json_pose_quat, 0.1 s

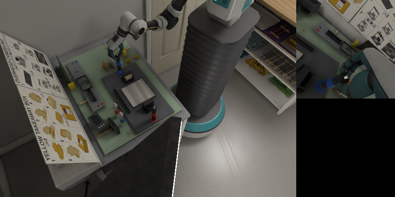R 508 -333 978, 0 -1 -100, 98 -22 0, 17, tips 15 30 124, 24 62 125, 6 61 125, -10 43 56, -22 42 51. Base. Camera 1028 409 1948, -38 -36 -85, -68 73 -1
{"arm": {"position": [0.508, -0.333, 0.978], "rotation": [0.003, 0.782, 0.624, -0.003], "gripper": 0.017, "thumb": [0.015, 0.030, 0.124], "index": [0.024, 0.062, 0.125], "middle": [0.006, 0.061, 0.125], "ring": [-0.010, 0.043, 0.056], "little": [-0.022, 0.042, 0.051]}, "base": [0.000, 0.000, 0.000]}

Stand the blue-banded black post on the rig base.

{"arm": {"position": [0.507, -0.335, 0.974], "rotation": [0.003, 0.782, 0.623, -0.003], "gripper": 0.002, "thumb": [0.018, 0.054, 0.116], "index": [0.022, 0.050, 0.120], "middle": [0.006, 0.050, 0.120], "ring": [-0.010, 0.042, 0.056]}}
